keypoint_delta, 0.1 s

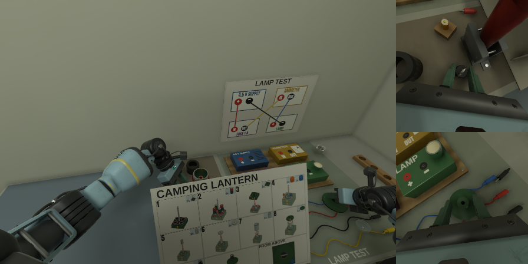R 520 587 409, 11 79 60, 98 -1 -18, 48. L -48 606 462, 55 81 -20, -34 0 -94, 28. Base. Camera 627, 0 58 81, 100 0 0

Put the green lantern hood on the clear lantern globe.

R501506503500500500500500500 L500500500503499509497499491 B500500500
